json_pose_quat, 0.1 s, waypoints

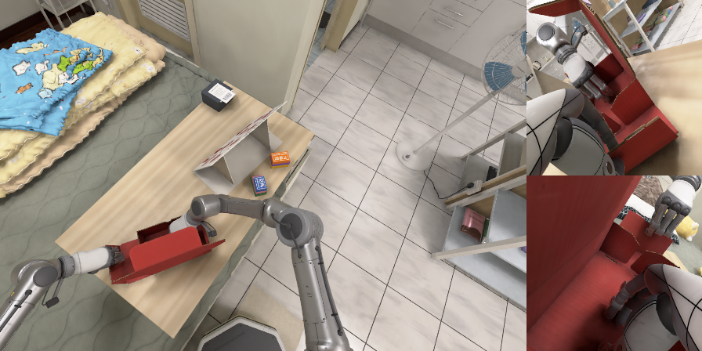R 657 -46 130, -5 0 -100, 8 100 0, 29, tips 15 28 133, 25 72 135, 7 72 134, -11 44 70. L 670 194 173, 5 -14 -99, 6 99 -14, 1, tips 17 -33 121, 20 -53 120, 7 -47 79, -11 -43 70. Base. Camera 397 -134 1140, 33 -28 -90, -45 -88 11
{"right": {"position": [0.657, -0.046, 0.130], "rotation": [0.026, -0.040, -0.999, 0.000], "gripper": 0.029, "thumb": [0.015, 0.028, 0.133], "index": [0.025, 0.072, 0.135], "middle": [0.007, 0.072, 0.134], "ring": [-0.011, 0.044, 0.070]}, "left": {"position": [0.670, 0.194, 0.173], "rotation": [0.029, 0.028, 0.997, -0.069], "gripper": 0.001, "thumb": [0.017, -0.033, 0.121], "index": [0.020, -0.053, 0.120], "middle": [0.007, -0.047, 0.079], "ring": [-0.011, -0.043, 0.070]}, "base": [0.000, 0.000, 0.000]}

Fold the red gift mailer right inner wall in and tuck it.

{"right": {"position": [0.655, -0.047, 0.118], "rotation": [0.027, -0.039, -0.999, -0.002], "gripper": 0.034, "thumb": [0.015, 0.026, 0.134], "index": [0.026, 0.075, 0.134], "middle": [0.007, 0.075, 0.135], "ring": [-0.011, 0.044, 0.069]}, "left": {"position": [0.671, 0.193, 0.175], "rotation": [0.026, 0.024, 0.997, -0.071], "gripper": 0.000, "thumb": [0.018, -0.052, 0.114], "index": [0.023, -0.037, 0.109], "middle": [0.007, -0.047, 0.076], "ring": [-0.011, -0.043, 0.068]}}
